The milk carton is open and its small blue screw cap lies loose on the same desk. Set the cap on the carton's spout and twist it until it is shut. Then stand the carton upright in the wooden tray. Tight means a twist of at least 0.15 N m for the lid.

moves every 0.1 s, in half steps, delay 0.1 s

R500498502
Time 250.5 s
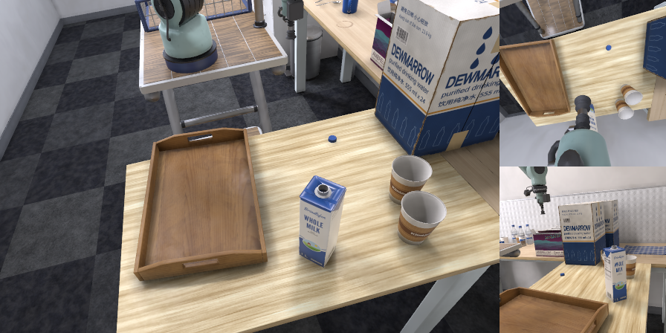C545 R515587433500600500597500523040e461477481

R504508503500498500500
R509524506500494500500
R514544509500492500500
R522562511500488500500
R531578510500484500500
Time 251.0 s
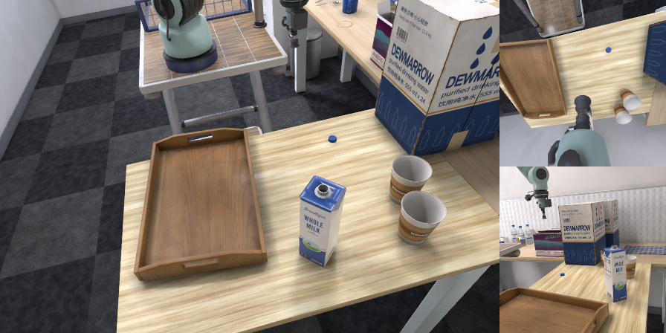C545 R518595434500600500596500528040e466479479

R536596514500480500500
R540606516500478498500
R541608517498478498500
R541606517498478500500
R543606517500478500500
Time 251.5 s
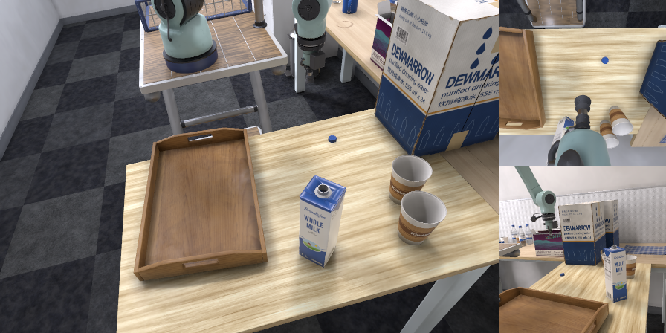C545 R529623437500600500589500546040e490490469

R545606518500478498500
R547604518500480498500
R547598518500480500500
R543590517498482500500
R538574516498486498500
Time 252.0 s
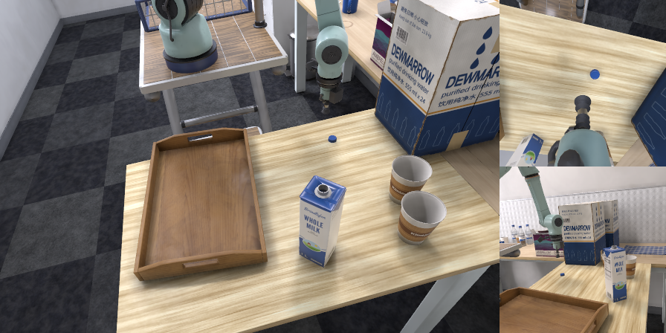C545 R542652442499600500578500563040e515512465

R532558513500490498500
R523540509500492498500
R513524507
R507512504
hold
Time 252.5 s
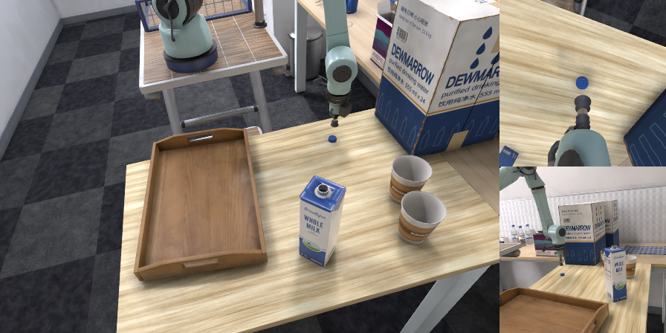C545 R549665444500600500573500569040e525526466

hold
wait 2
R498496502
R497494504
hold
hold
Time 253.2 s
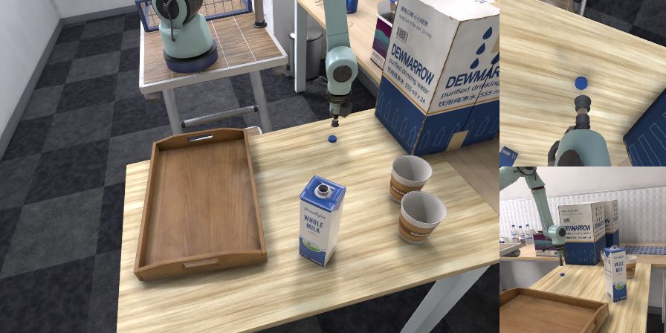C545 R549665444501600500573500568040e526527466

R498500502500500500460
R496512501
R496524501
R498532502
R498534502
R496530501
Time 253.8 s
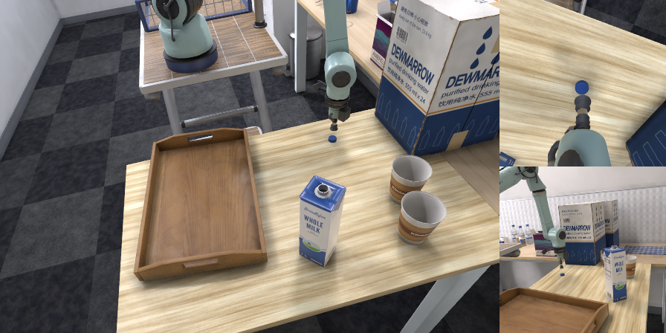C545 R549670444500600500573500568000e528531465

R496522501
R498512502
R498506502
hold
hold
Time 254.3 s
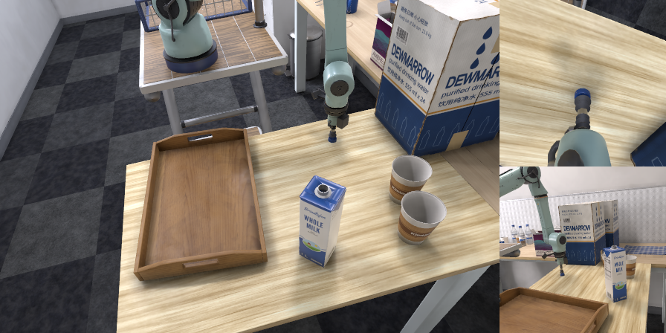C545 R549676444500600500573500568000e530536465

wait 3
R500500500
R500502498
R500502498
R500504500
R498508502
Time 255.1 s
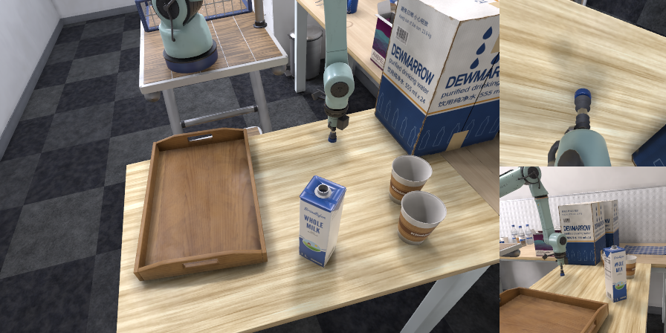C545 R549677444500600500573500568000e531537465

R498510502
hold
hold
R498502502
hold
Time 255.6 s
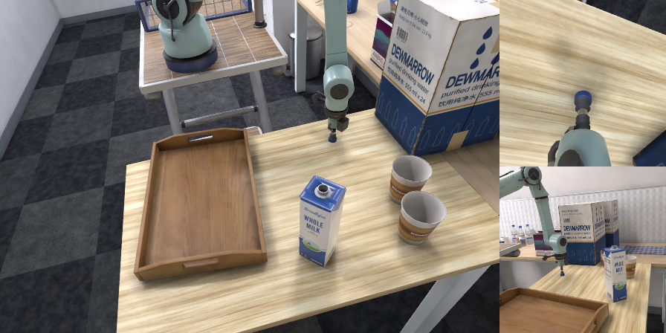C545 R549678444501600500573500568000e531538465

R498500500
R498486498500496500500
R497468495500492500500
R493448484500484500500
R492436472500476500500
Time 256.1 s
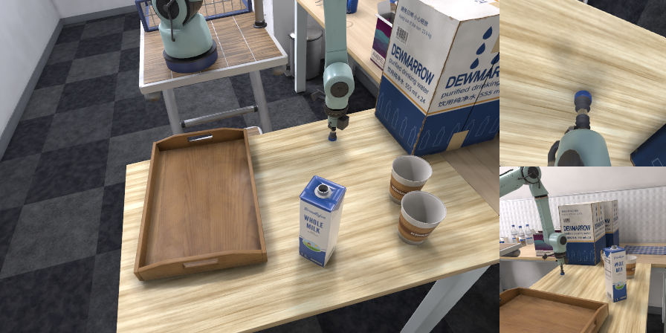C545 R548675443501600500571500571000e530535464

R488422457500468500500
R485414444500462500500
R480416428500456500500
R478420420500452500500
R477424416500450502500
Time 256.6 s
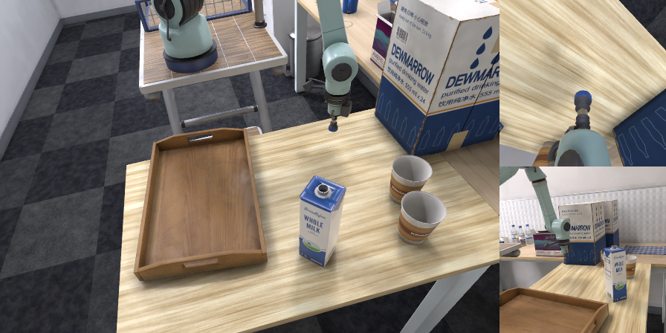C545 R545654430501600500544500590000e514518452

R477426414500450500500
R475426413500450500500
R475426411500450500500
R477426412500450500500
R477426412500448500500
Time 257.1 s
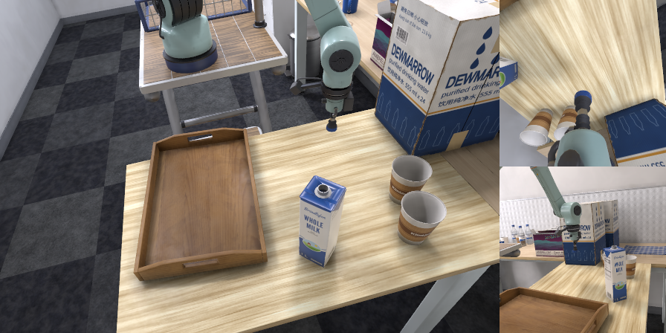C545 R538634405500600500497500600000e489508434

R477430412500450500500
R476436409500450500500
R474446407500450500500
R473456403500450500500e447524452
R472468398500450500500
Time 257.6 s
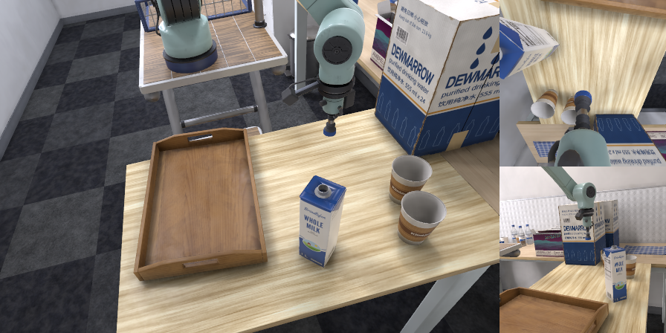C545 R531615380500600501451499587000e470508423

R472482396500450500500
R476496409498456500500
R479506424498464498500
R485510444500474500500
R490514459500482500500
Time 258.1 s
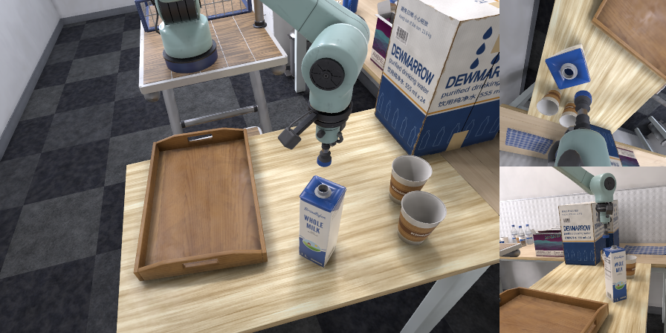C545 R523612352500600501418500557000e460522408

R496512481498490500500
R499510496
R500506502
R500504502
hold
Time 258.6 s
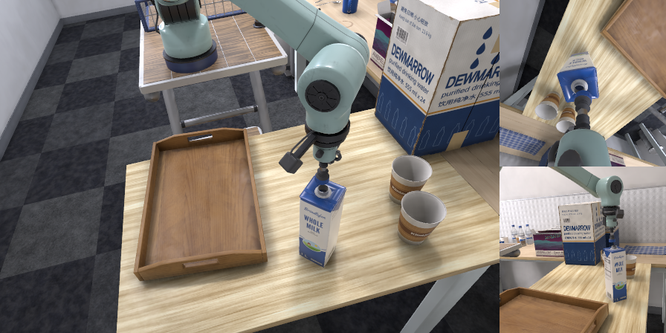C545 R522615347500600500414500551000e460524407

hold
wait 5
R501500504
hold
R502498502
hold
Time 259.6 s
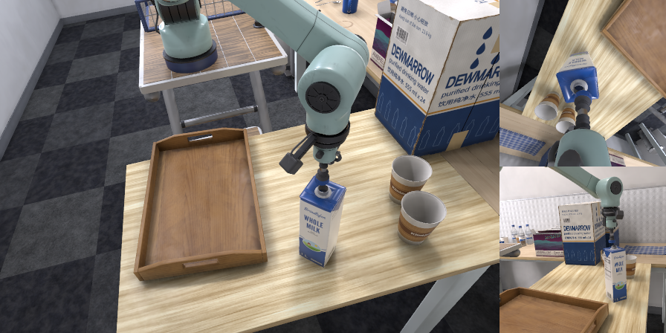C545 R523616348500600500414500551000e460524407

hold
R500502500
R501506496
R503508496
R503508496
R501508496
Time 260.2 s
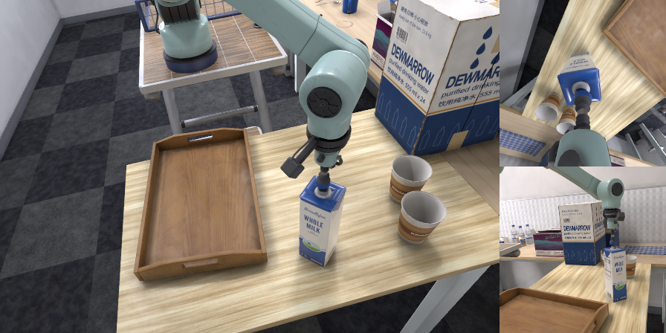C545 R523618347500600500414500551000e461526406

R501506496
hold
R500500500
hold
hold
hold
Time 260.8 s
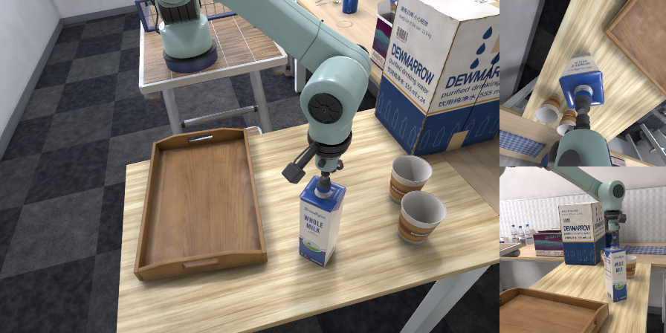C545 R523619346500600500414500551000e462527405

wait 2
R500502502
R499512504
R499518504500512500500
R500516502500534500500
R500516502500560500500
R500518502500586500500
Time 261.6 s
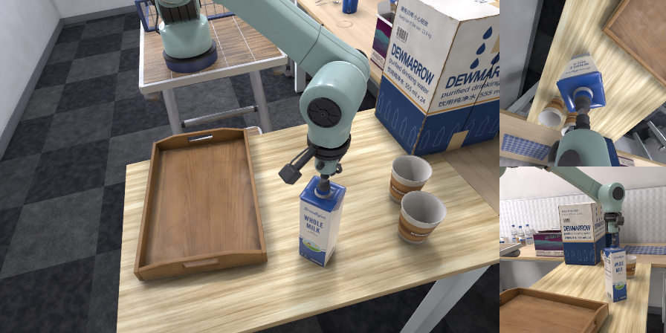C545 R523621346500600500421500561000e463528405

R500518502502600500500
R500516502502604500500
R500516502500604500500
R500518502500604500500
R500518502502604500500
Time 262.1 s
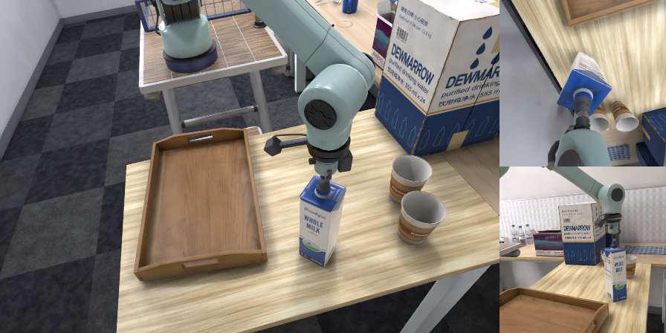C545 R523622346500600500499500600000e471525410

R500518502502604500500
R498516502500604500500
R498518502500604500500
R498518502502604500500
R498518502502604500500
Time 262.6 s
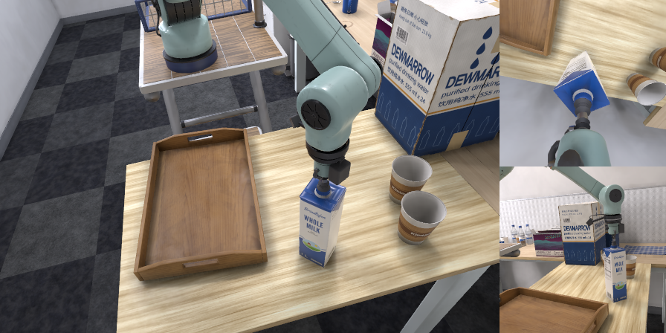C545 R523623346501600499583500556000e481524415

R498520502500604500500
R498520502500604502500
R498518502502604500500
R498520502502604500500
R498520502502604500500
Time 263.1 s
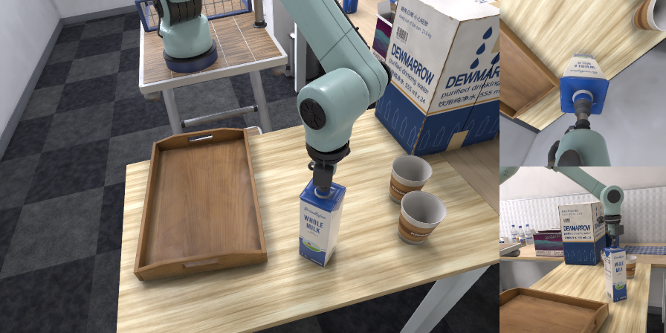C545 R523623346501600499593499463000e490525419

R499520504500604500500
R499518504500604502500
R499520504502604500500
R499520504502604500500
R497520504502604500500
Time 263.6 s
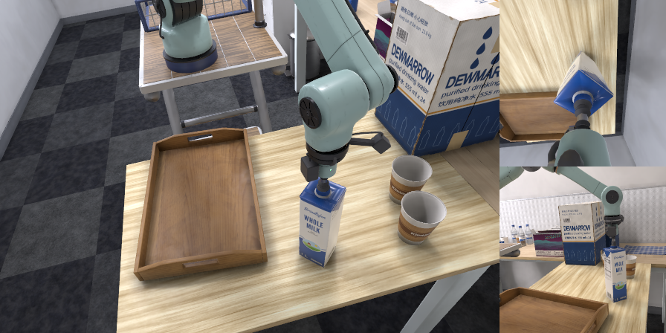C545 R523624346500600499521499402000e498527424

R499520504502604500500
R499520504502606502500
R499520504500606500500
R499520504500588500500
R501522504502550500500
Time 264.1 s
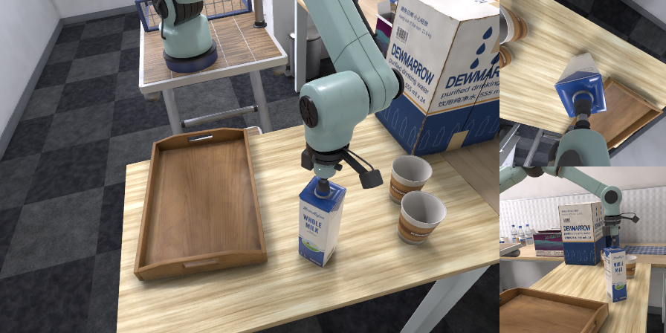C545 R523624346500600499430500428000e505531427

hold
hold
R501506504
R501486504
R500448502
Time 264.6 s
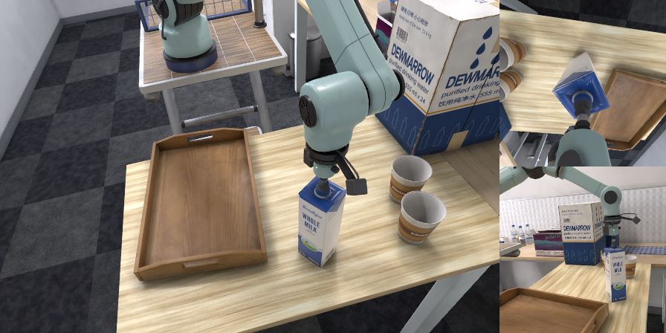C545 R523624346500600500417500445000e506532428

R496408501
R482392507
R467398514
R441414520
R419440528
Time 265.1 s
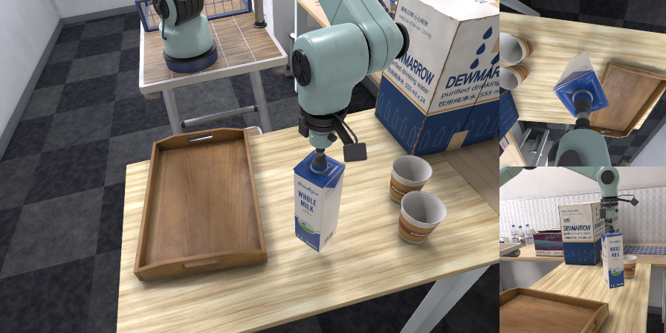C545 R519604348500600500416500445000e502521433

R405468534
R401486535
R401490535
R401492535
R399492534
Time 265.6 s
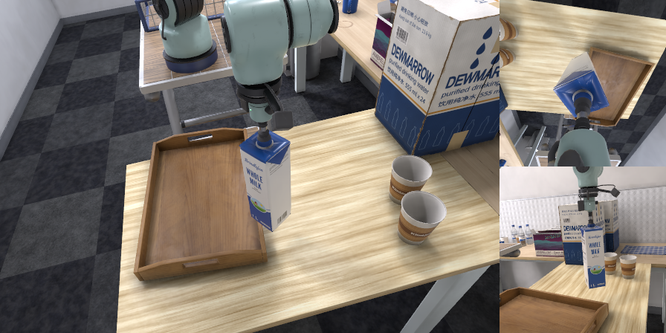C545 R494597356500600500416500445000e492506440

R399492534
R401494535
R403502535
R412524533
R425548527
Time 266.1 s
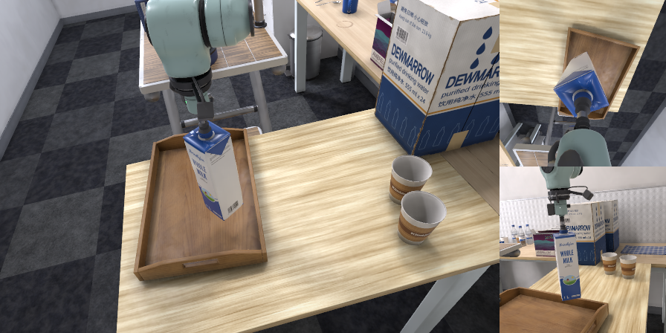C545 R466598366500600500416500445000e480497442

R450562516
R476562509
R491546504
R497526504
R500514502
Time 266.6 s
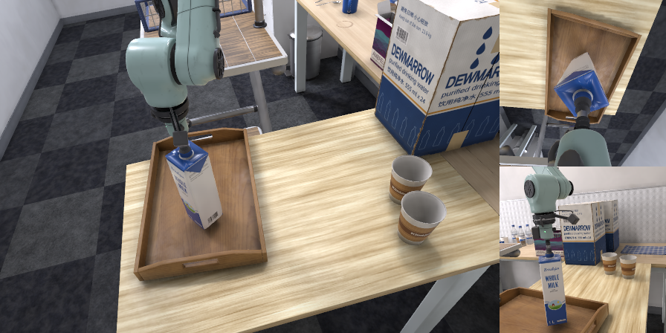C545 R455614370500600500416500445000e478502434

R502508502
R502506502
R500504502
R500502502
R500500502
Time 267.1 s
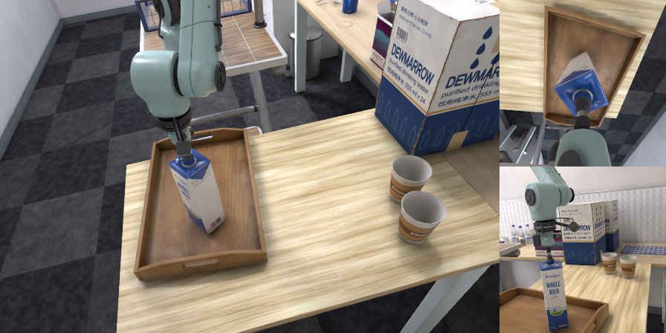C545 R455619370500600500416500445000e479504431

R500498502
hold
hold
R500502502500500500530
hold
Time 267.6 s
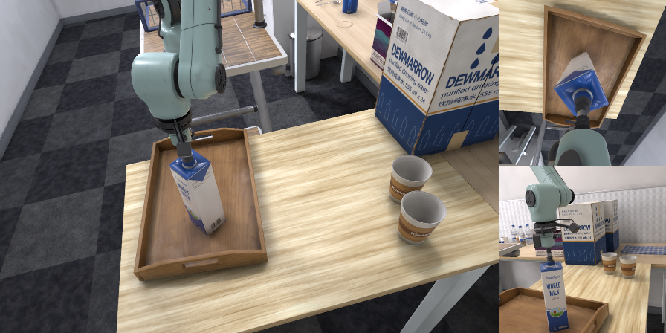C545 R455620370500600500416500445000e479505431

hold
hold
hold
hold
R500494502
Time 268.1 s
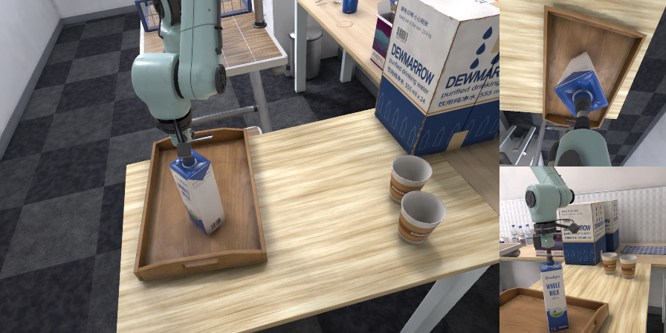C545 R455620370500600500416500445040e479505431

R500482502
R499462504
R500436508
R498420518
R496414530
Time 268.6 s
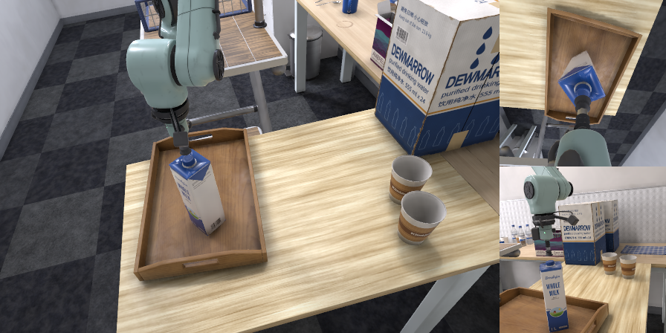C545 R455612370500600500416500445040e478500436

R495424534
R498448530
R498472520
R498488510
hold
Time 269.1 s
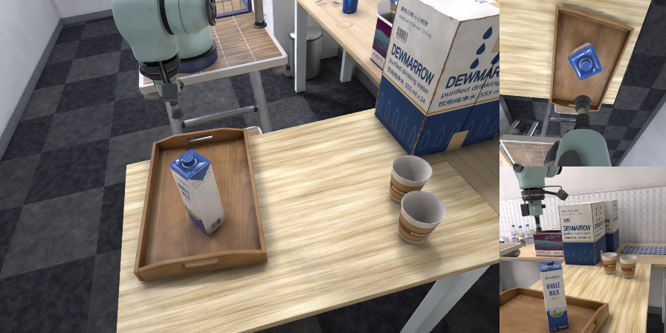C545 R454595377500600500416500445040e474490450

hold
hold
hold
hold
hold
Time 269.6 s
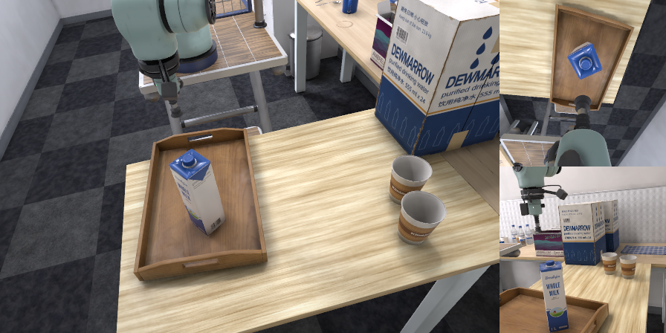C545 R454595377500600500416500445040e474490450

hold
hold
hold
hold
hold
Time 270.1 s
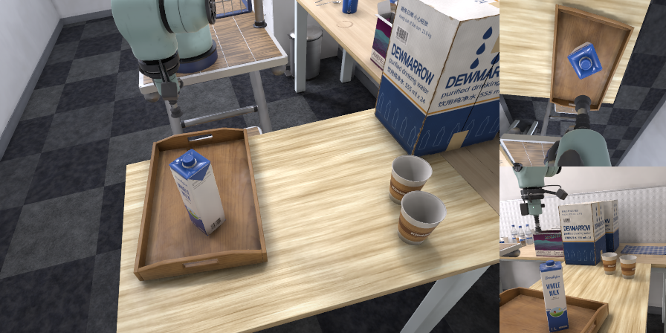C545 R454595377500600500416500445040e474490450

done
